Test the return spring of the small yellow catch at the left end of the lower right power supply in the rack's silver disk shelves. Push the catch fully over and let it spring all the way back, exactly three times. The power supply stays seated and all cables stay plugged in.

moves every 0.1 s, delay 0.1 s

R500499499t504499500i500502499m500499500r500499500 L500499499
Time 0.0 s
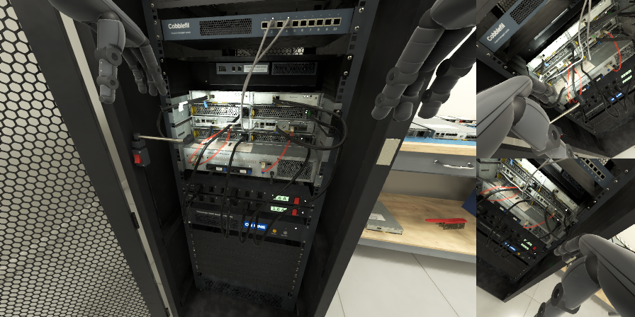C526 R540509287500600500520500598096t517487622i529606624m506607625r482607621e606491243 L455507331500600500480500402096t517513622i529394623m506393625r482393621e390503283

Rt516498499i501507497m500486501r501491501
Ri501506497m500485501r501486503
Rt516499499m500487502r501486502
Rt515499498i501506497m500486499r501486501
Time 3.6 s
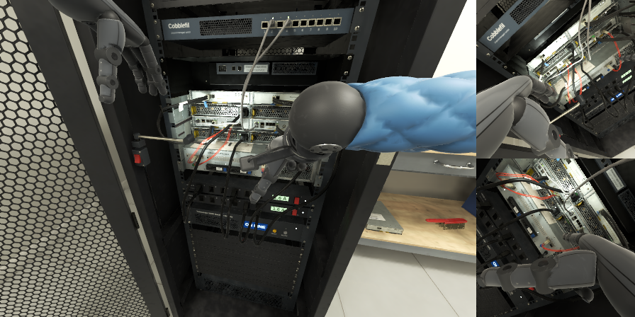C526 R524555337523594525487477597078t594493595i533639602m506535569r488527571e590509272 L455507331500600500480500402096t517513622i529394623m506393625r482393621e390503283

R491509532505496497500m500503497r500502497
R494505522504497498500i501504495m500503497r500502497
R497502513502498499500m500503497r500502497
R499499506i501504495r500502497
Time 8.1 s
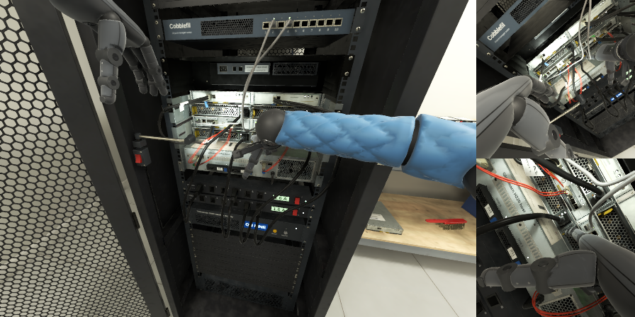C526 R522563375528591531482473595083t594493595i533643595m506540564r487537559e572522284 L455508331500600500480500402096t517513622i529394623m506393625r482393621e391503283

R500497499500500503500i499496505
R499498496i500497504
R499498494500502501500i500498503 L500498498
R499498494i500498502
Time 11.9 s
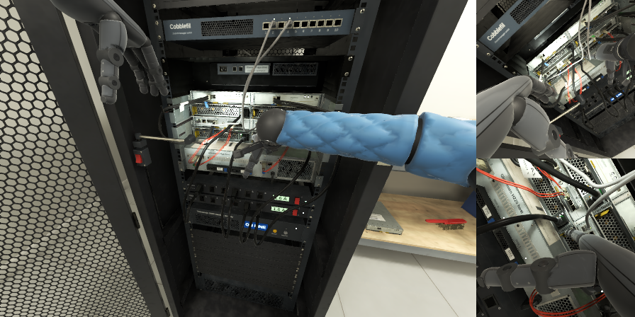C526 R522562375528591532482472594083t594493595i533643596m506540564r487537559e572522284 L455507331500600500480500402096t517513622i529394623m506393625r482393621e391503283

R501501501498502502500
R500502499498502501500i499493508
R499502496498502501500i499495505
R500500494i500499500 L501498498
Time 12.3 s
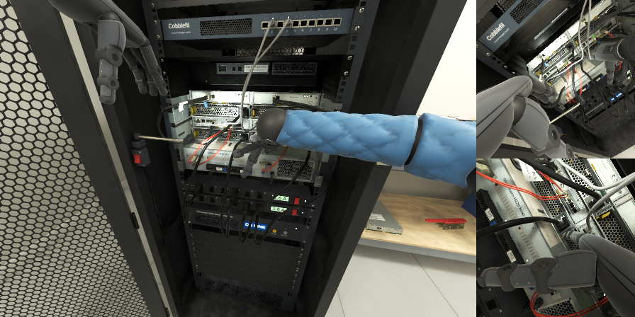C527 R520563375526591532480473594080t594493595i533639602m506540564r487537559e572522284 L455508331500600500480500402096t517513622i529394623m506393625r482393621e390503282

R501498494i501504495
hold
hold
R500499498500500500500
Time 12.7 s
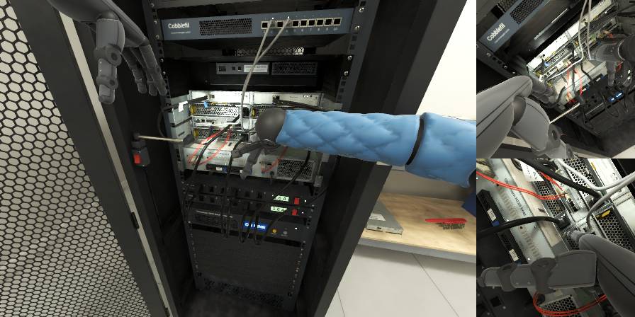C526 R520563374526592531482473595082t594493595i533642597m506540564r487537559e572522284 L455507331500600500480500402096t517513622i529394623m506393625r482393621e390503282

hold
hold
R501499500
hold
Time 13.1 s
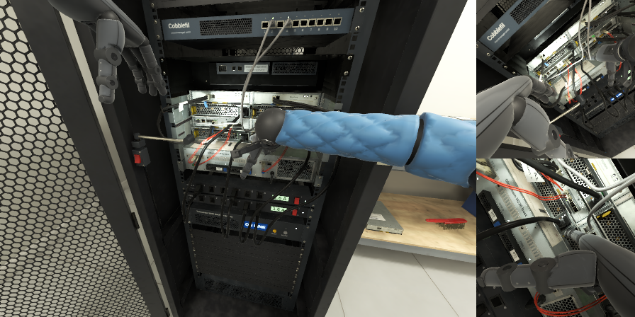C526 R520563374526591531482473595082t594493595i533642597m506540564r487537559e572522284 L455507331500600500480500402096t517513622i529394623m506393625r482393621e390503283

R501499500
R502498501
R502498502
R502499502
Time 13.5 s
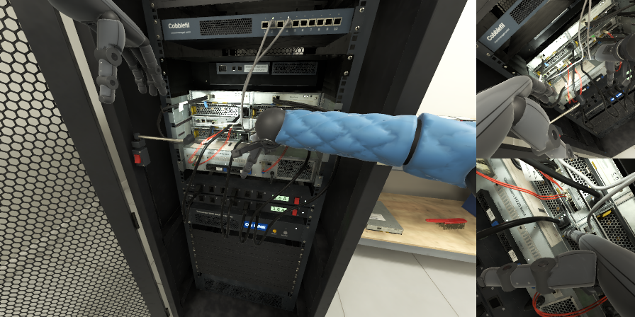C526 R520563375526591531482473595082t594493595i533642597m506540564r487537559e572522284 L455507331500600500480500402096t517513622i529394623m506393625r482393621e390503283

R503499502500501500500
R505499501500503500500i500501498
R507499501500504500500i500502497
R510499502499505500500i500503496
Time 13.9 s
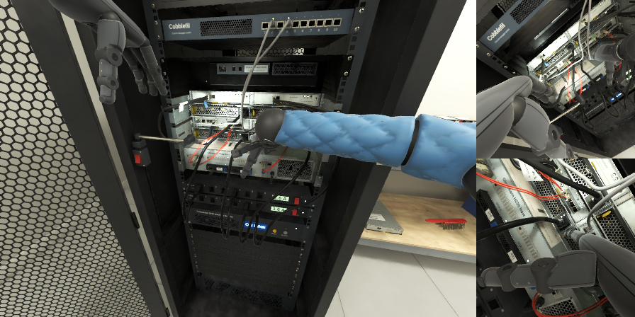C526 R520563375526591531482472594082t594493595i533642596m506540564r487537559e572523284 L455508331500600500480500402096t517513622i529394623m506393625r482393621e390504283

R513499502499507501500i500502498
R514498503500508501500i500500501
R515497503500508501500i500498503
R517497504499509501500i500497504
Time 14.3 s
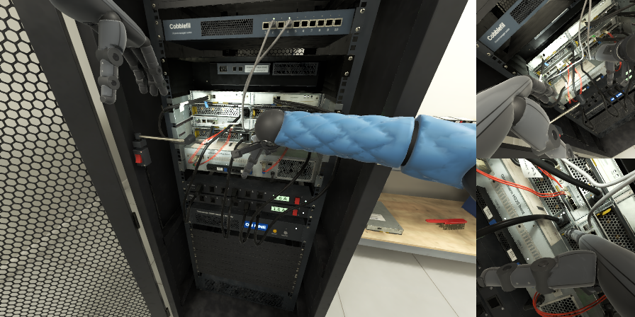C526 R521563375528591531484473595083t594493595i533643596m506540564r487537559e572523284 L455508331500600500480500402096t517513622i529394623m506393625r482393621e391503283

hold
R517497504500509502500i499496504 L502498499
Ri499495505
Ri499496504
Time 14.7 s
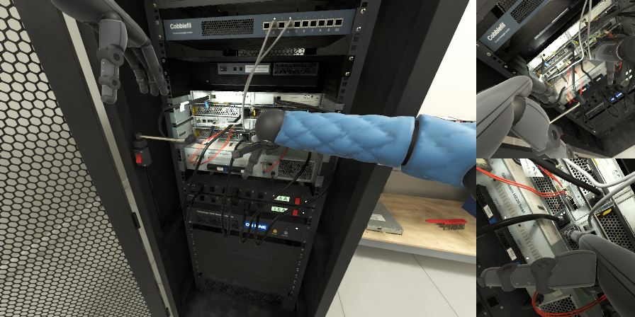C526 R522563375529591531483473595083t594493595i533643596m506540564r487537559e572522284 L455507331500600500480500402096t517513622i529394623m506393625r482393621e391503283

R516498504i499495505
R513498503500508503500i499494506
R509498503500505503500i499494507
R505498502499503503500i499494507
R502499501499502502500e494500501
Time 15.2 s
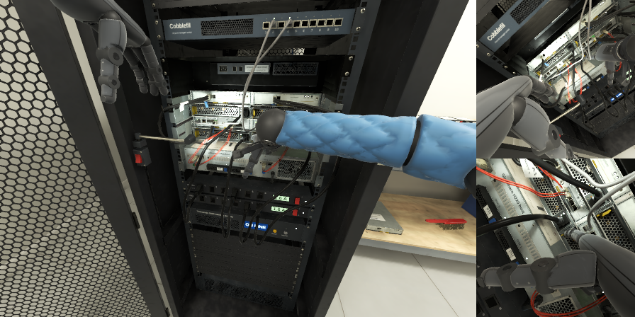C526 R521563375527591532481472594082t594493595i533642597m506540564r487537559e573523284 L455507331500600500480500402096t517513622i529394623m506393625r482393621e391503283

R500500499499502502500i499496504
R500500496499502502500i500498502 L501499499
R500499492499502501500i500501500
R499497487i500503497
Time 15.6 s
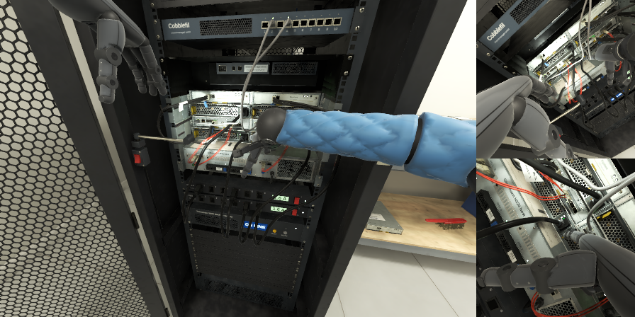C527 R520563374526591532480473594081t594493595i533639600m506540564r487537559e573521283 L455507331500600500480500402096t517513622i529394623m506393625r482393621e390503283

R496495480
R496494474
R497491468
R498490462e513486492
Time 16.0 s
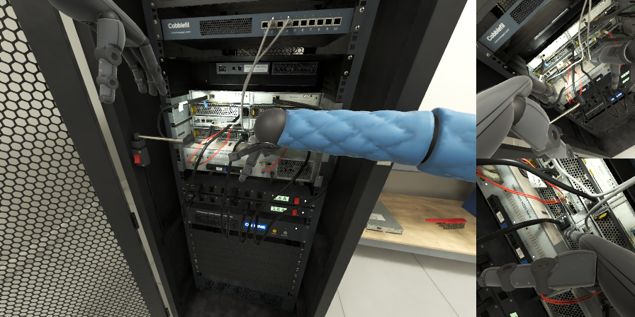C526 R518561365526591531482473594082t594493595i533643597m506540564r487537559e577518281 L455507331500600500480500402096t517513622i529394623m506393625r482393621e390503283

R499487460498501501500e511484490 L501499498
R498484459496502502500e509485490
R497480459493505505500e506486491 L500498499
R497475460490508508500e503485491
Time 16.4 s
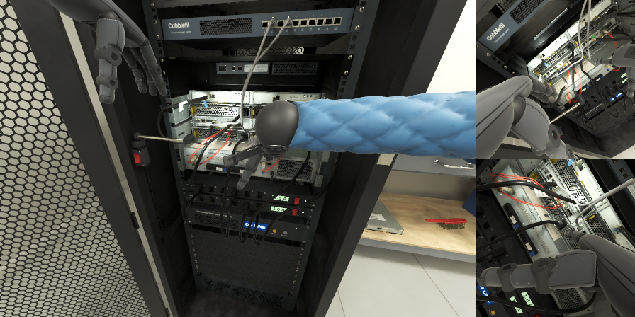C526 R517555348524593528485476596082t594493595i533643597m506540564r487537559e582510276 L455507331500600500480500402096t517513622i529394623m506393625r482393621e390503282

R497469461489509509500
R499468463488509508500
R501470469489508507500
R501473475491507507500
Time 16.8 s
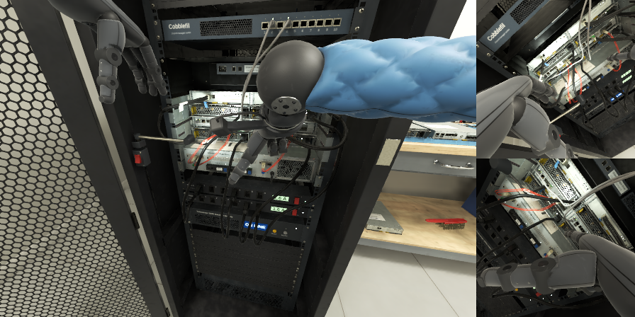C526 R516543331515598510500490600082t594493595i533643597m506540564r487537559e583504272 L455507331500600500480500402096t517513622i529394623m506393625r482393621e390504283

R501480483493505505500
R501487489496503503500
R500493494498501501500
hold
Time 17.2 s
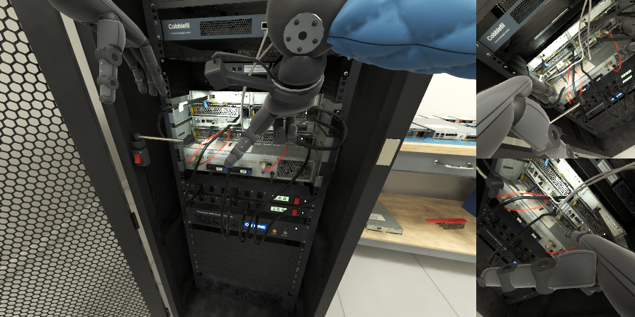C526 R516536325508600501507499600082t594493595i533643597m506540564r487537559e583502271 L455507331500600500480500402096t517513622i529394623m506393625r482393621e390504283

hold
R501499499
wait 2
Rt471496519i496470523m500509537r500504535
Rt437495527i496466525m500555560r498540561
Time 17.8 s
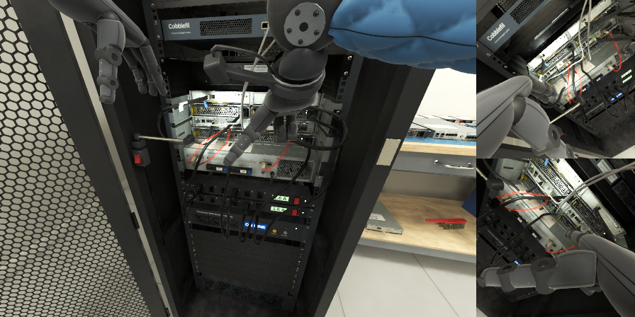C526 R516536324508600500507499600080t589492599i533637603m506539572r487535566e583501271 L455507331500600500480500402096t517513622i529394623m506393625r482393621e390504283

Rt428495523i497472520m500568553r495571555
Ri499487507
Ri499493504m500526501
Ri500496502r499511498
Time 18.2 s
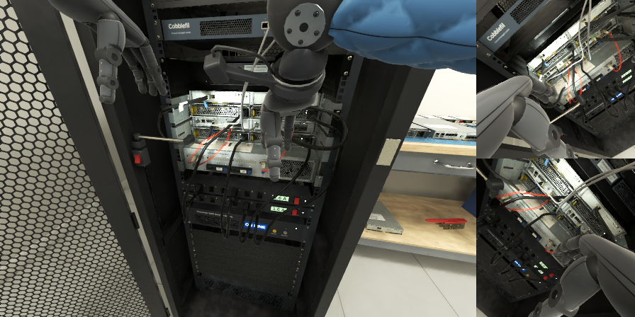C526 R516536324508600500506499600096t520487622i529609622m506603625r483601622e583501271 L455507331500600500480500402096t517513622i529394623m506393625r482393621e390504283

hold
hold
hold
hold
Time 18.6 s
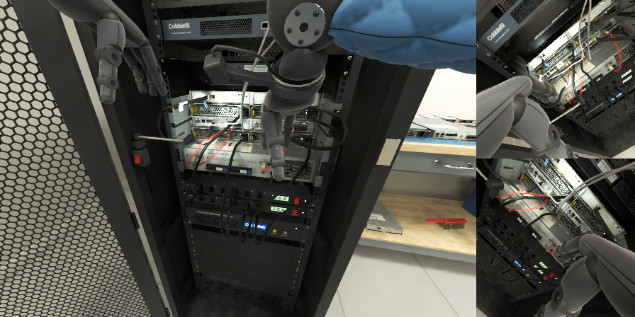C526 R516536324508600500507499600096t517487622i529606623m506607625r482607621e583501271 L455507331500600500480500402096t517513622i529394623m506393625r482393621e390504283

hold
hold
hold
hold
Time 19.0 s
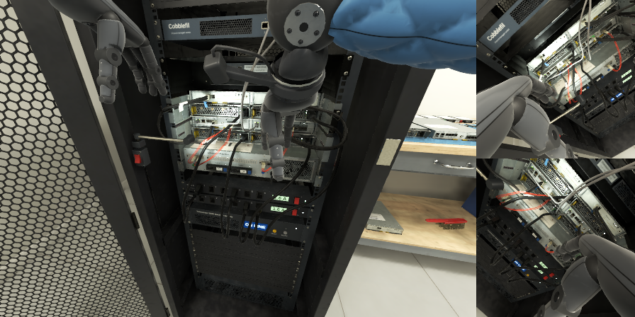C526 R516536324508600500507499600096t517487622i529606623m506607625r482607621e583501271 L455507331500600500480500402096t517513622i529394623m506393625r482393621e390504283

hold
hold
hold
hold
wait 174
done
